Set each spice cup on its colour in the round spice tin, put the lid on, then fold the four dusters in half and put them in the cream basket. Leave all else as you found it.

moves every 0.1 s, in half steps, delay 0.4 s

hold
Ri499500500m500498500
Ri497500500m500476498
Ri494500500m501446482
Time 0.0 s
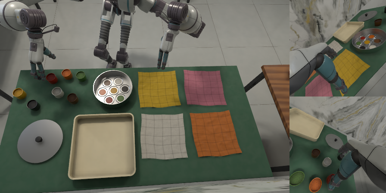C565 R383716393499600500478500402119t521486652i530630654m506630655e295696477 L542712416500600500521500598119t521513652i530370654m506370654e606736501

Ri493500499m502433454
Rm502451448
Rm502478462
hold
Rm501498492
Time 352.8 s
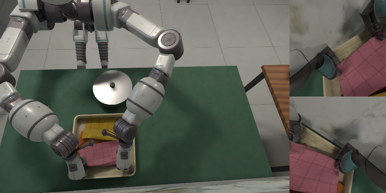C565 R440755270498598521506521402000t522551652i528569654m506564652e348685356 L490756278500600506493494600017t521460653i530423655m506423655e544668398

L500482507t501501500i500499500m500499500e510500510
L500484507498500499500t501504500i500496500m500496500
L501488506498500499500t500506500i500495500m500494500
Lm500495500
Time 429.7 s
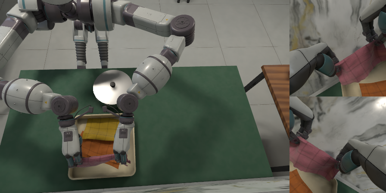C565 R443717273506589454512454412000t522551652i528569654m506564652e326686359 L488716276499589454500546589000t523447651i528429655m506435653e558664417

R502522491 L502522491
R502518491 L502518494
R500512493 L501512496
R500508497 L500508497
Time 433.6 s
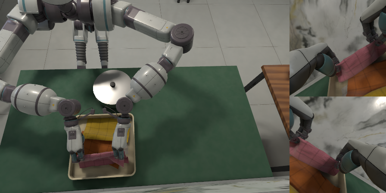C565 R439740281506588453511453413000t522551652i528569654m506564652e321699361 L485739283500588453501547588000t523447651i528429655m506435653e561676417

R498520516 L499520517
R499520514 L499518514497500500500
R499518514497500500500 L499518514
R498518513e496506502 L500518513
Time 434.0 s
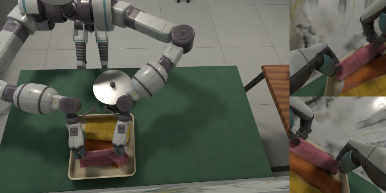C565 R439745285506587452511452413000t522551652i528569654m506564652e320702361 L485744288500588452500548588000t523447651i528429655m506435653e563680419

R499518512e496504502 L500518513
R499516512e499506502 L499516512
R500514510 L500514510
R501510506 L500510507
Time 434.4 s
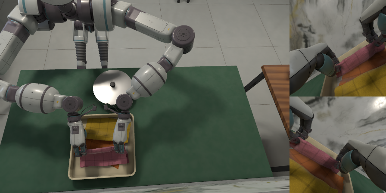C565 R439749289506587451512451414000t522551652i528569654m506564652e319705362 L484748291500587451500549587000t523447651i528429655m506435653e564682421

R500504503
hold
hold
hold
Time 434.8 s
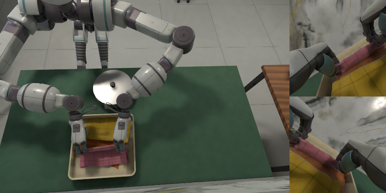C565 R439752291506587451511450414000t522551652i528569654m506564652e318706362 L484751294500587451500549587000t523447651i528429655m506435653e565684422

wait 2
R500500500498500499500t502522491i501482493m500496498 L500500500498500499500t501480492i502520493m500504498
Rt501511496i501490496m500501500 Lt500491497i502512496m500500499
Rt499498500i501499499m500506502 Lt498504501i501503499m500495501
Rt499493501i501503500m500508502 Lt497508502i499499500m500494502
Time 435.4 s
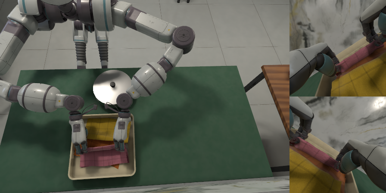C565 R439753291506587451511451414000t522551652i528569654m506564652e318706362 L484752294500587451500549587000t523447651i528429655m506435653e565684422

Rt499492501m500507502 Lt497509502i500499499m500494502
Rm500503501 Lt498508501m500497501
Rt500495500i500503500m500503500 Lt499504500i500497500m500498500
Rt500498500 Lt500503500m500498500
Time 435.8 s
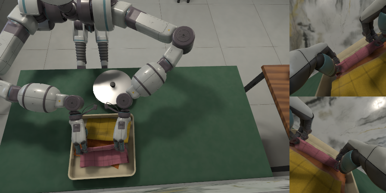C565 R439753291507587450511450414000t522550652i529569654m506567653e318707362 L484752294500587450501550587000t523449652i530430655m506432653e565684422

R499500502m500502500 Lt500501500
Li500499500
Rt500498500i500503500m500503500 Lt500502500i500497500m500497500
L500500503t500503500
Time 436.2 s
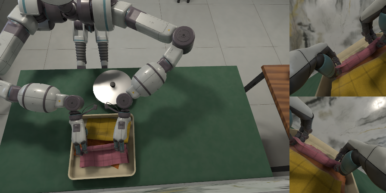C565 R439753291507587450511450414010t521542653i530573654m506573654e318707362 L484752294500587450501550587010t521457653i530427654m506428654e565684422

hold
hold
Rt500497500i500503500m500503500 Lt500502500i500498500m500498500
R502502501 Lt501502500i500497500m500497500
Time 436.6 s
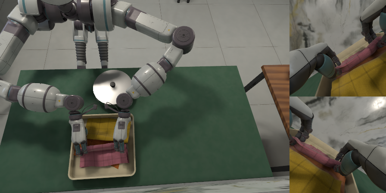C565 R438753292507587450511450414014t521541653i530575654m506575654e318707362 L484752294500587450501550587014t521459653i530425655m506425655e565684422

hold
R500500500
Rt500497500i500503500m500503500 Lt500502500i500498500m500498500
R499500502 Lt500503500i500497500m500497500
hold
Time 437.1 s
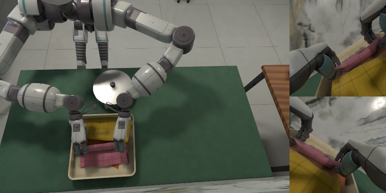C565 R439753292507587450511450414020t521538653i530578654m506579654e318707362 L484752295500587450501550587020t521462653i530422655m506422655e565685422

L500502500
hold
hold
Rt500497500i500503500m500502500 Lt500503500i500498500m500498500
hold
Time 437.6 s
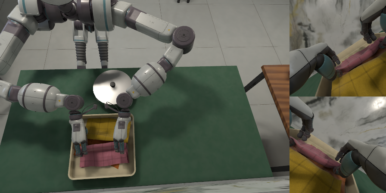C565 R439753292507587450511450414027t521535653i530582654m506582654e318707362 L484752295500587450501550587026t521465653i530419655m506419655e565685422

Ri500502500 Li500498500m500498500
hold
R500498500t501497500i500502500m500503500 L500498503t500502500i500498500m500498500
R500496500 L500496503t500503500i500497500m500497500
R500492503502500501500t500496500i500503500m500504500 L499492502502500501500m500498500
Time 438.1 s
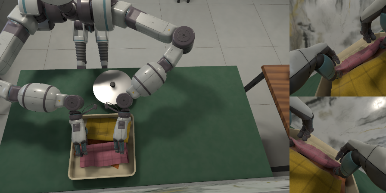C565 R439753292507587450511450414031t521533653i530584654m506584654e318707362 L484752295500587450501550587031t521467653i530417655m506416655e565685422

R500486503504500501500m500502500 L499486502504500501500t500503500i500497500m500497500
R500480503504500501500t500497500i500503500m500503500 L499480502504500501500
R499476502504500501500e500476497 L499474502504500501500t500503500i500497500m500497500
R500470503507500500500t500497500i500504500m500503500 L499470502506500499500
R502464501507500500500t500497500m500503500 L500464500507500500500t500504500i500496500m500496500
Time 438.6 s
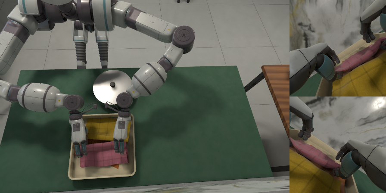C565 R439752292506587451511450414038t521529653i530587654m506587654e318706362 L484751295500587450500550587037t521470653i530413655m506413655e565684422

R500460500507500500500t500496500i500503500m500503500 L500462500507500500500t500502500i500499500m500498500
R499462502507500500500t500496500i500504500m500504500 L500462500507500500500t500505500i500496500m500496500
R500466500506500502500e501474498 L500468500506500499500t500502500i500499500m500499500
R502476501504498501500t500497500i500503500m500503500e501478498 L500476500506500499500t501505500i500496500m500496500e500490503
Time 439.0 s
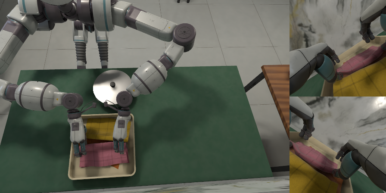C565 R439747293506589454512454412044t521526653i530590654m506590654e318702362 L484746296500589454500546589043t521473653i530410655m506410655e565680423

R502488501 L502486501e502494504
R500498500 Le502498504
Lt500501500
hold
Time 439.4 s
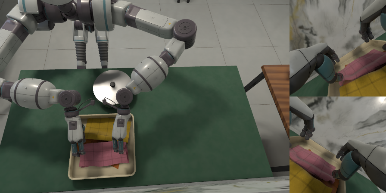C565 R438739293505591459512458410052t521522653i530595654m505595654e318697361 L484738296500591458500542591050t521477653i530407655m506407655e565675423

hold
hold
R495492504502500501500t500498500i500502500m500501500 L505492504503500500500t500501500i500499500m500499500
R488480506504500501500 L510480507504502501500
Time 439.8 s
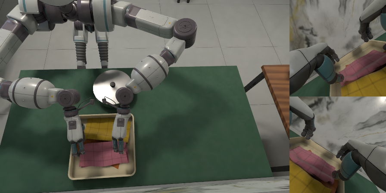C565 R439738293506591460512460409055t521520653i530596654m505596654e318697361 L484737296500591459500541591056t522480653i530404655m506404655e565674424

R480460513509498502500t500495500i500505500m500505500 L519460515507504500500t500504500i500495500m500495500
R473446519513496502500t500499500i500501500m500502500e473462509 L529446522513504500500t500501500i500499500m500499500
R465438523513496502500t501496500i500504500m500504500e465454513 L535438527516504499500t500504500i500496500m500497500
R462438527514496501500t501499500i500501500m500501500e463458515 L539438532516504499500t500501500i500499500m500499500
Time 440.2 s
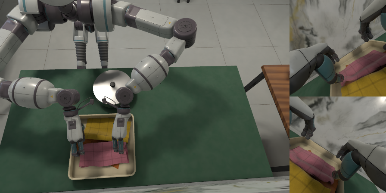C565 R438737293505592460512460409056t521520653i530596654m505596654e318696361 L485736296500592460500540592056t522480653i530404655m506404655e565674424

R455448536516494502500t500495500i500504500m500504500e458466518 L544446541513506500500t500504500i500495500m500496500
R449458547513492502500t500499500i500501500m500501500e445470526 L554456551513508500500t500501500i500499500m500499500
R442464556512490504500t500496500i500504500m500504500 L562466564513510500500t500504500i500496500m500496500
R436470564512490504500t500499500i500501500m500501500 L567470574513510500500t500501500i500499500m500499500
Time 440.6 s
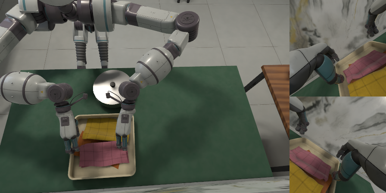C565 R433727297505594467515467407063t521517653i530599654m505600654e312689363 L490726301499595467503533595061t521483653i530401655m506401655e567668431

R431472568513488502500t500496500i500504500m500504500 L569474578513510500500t500505500i500496500m500496500
R431474568513488502500t500499500i500501500m500501500e426484547 L569474578512512497500t500501500i500499500m500499500
R432474566512488504500t500496500i499504500m500504500e431484548 L567476577512512497500t500504500i500496500m500496500
R435478569512488504500t500499500i499500500m501500500e434484550 L567478577514512498500t500501500i500499500m500499500
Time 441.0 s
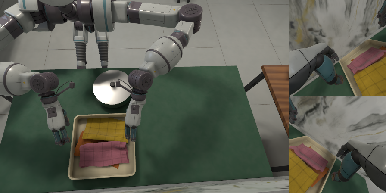C565 R422717307505597477521476405069t521514653i530603654m505603654e300683369 L502716312498597476509524597067t521486653i530398655m505398655e573668445

R439484570512488504500t500496500i500504500m501504500 L563484576512512497500t500505500i500496500m500495500
R443490568510488503500t500499500i500501500m500501500 L557492576511512498500t500502500i500499500m500498500
R449500570510488503500t500496500i500504500m500504500 L553498578510512497500t500505500i500496500m500495500
R451504571509488504500t500499500i500501500m500501500 L552504577510512497500t500502500i500498500m500499500
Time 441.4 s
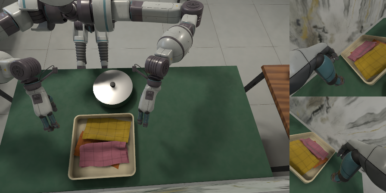C565 R407711322504599485529484406074t521511653i530606654m505606654e285680379 L516710329497599484517516597074t521489653i530395655m505395655e578677463

R454506570509486504500t500496500i500504500m500504500e451500551 L549506578510512497500t500505500i500495500m500496500
R455506572508486503500t500499500i500501500m500501500e450500555 L547506576510512497500t500502500i500498500m500498500
R457508570508488503500t500496500i500503500m500504500e453500555 L546506575508512496500t500505500i500495500m500495500
R459506564508490503500t500499500i500501500m500501500 L542506570508512496500t500502500i500498500m500498500e494540541
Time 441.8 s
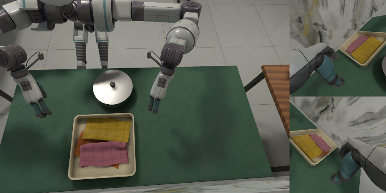C565 R395709338503600492538491408080t521508653i530608654m506608654e272680390 L529708346498600491526509596081t521492653i530392655m505391655e580688477

R469506547506492502500t500496500i500504500m500504500 L536506552507508498500t500505500i500495500m501495500
R481502528504494501500t500493500i500506500m500506500 L523504533507504498500t500507500i500493500m501493500
R490504513t500490500i500509500m500509500 L512504514t500510500i500490500m500490500
Rt500489500i500508500m500510500 Lt500510499i500491500m500489500
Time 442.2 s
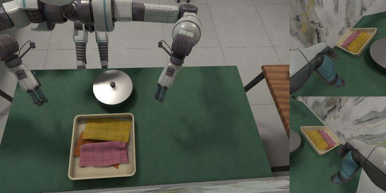C565 R385710354501600497547497412085t521505653i530611655m506611654e261680402 L539709363499600496536504593089t521496653i530388655m505388655e580701488

R498500499502500501500t500490499i500506500m500511500 Lt500509499i500492499m500490500
R500500500t501492499i500505500m500509500
Ri500506499 L502500501500500500500
Ri500505499
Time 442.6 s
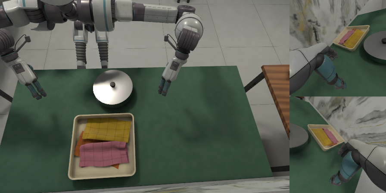C565 R380711361500600500551499414100t521498653i530618655m506618654e256680408 L545710372500600500540500592106t521505654i530379655m506380655e579706493

hold
hold
hold
hold
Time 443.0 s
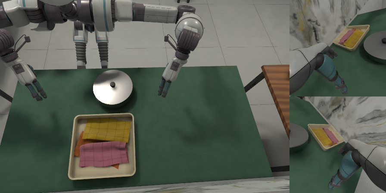C565 R380711361500600500551500414119t522486652i530627654m506629655e256680408 L545710371500600500540500592119t521514651i530371654m506370655e579705493

hold
hold
hold
hold
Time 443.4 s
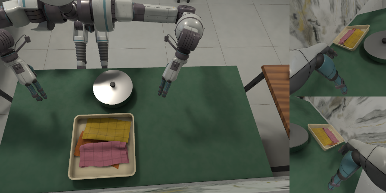C565 R380711361500600500551500414119t522486652i530630654m506630655e256680408 L545710371500600500540500592119t521514651i530371654m506370655e579705493

hold
hold
hold
hold
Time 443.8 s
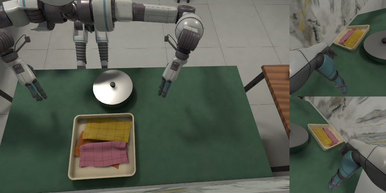C565 R380711361500600500551500414119t522486652i530630654m506630655e256680408 L545710371500600500540500592119t521514651i530371654m506370655e579705493

done
